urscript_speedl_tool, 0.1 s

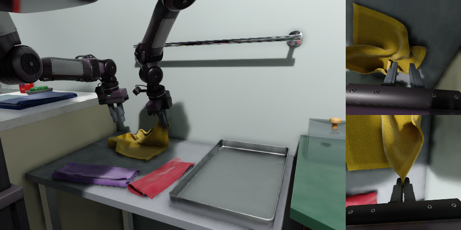R -40 276 947, 19 95 25, 41 -31 86, 3. L -230 263 1008, 14 99 8, -94 11 31, 24. Base. Camera 1104, -1 25 97, 100 4 0

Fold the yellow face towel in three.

speedl(in_tool([0.000, 0.000, 0.000, 0.00, 0.00, 0.00]), a=5) # right
rq_move(246) # right
speedl(in_tool([-0.051, -0.033, 0.054, 0.37, -0.06, 0.03]), a=5) # left
rq_move(199) # left
set_base([0.000, 0.000, 0.00])
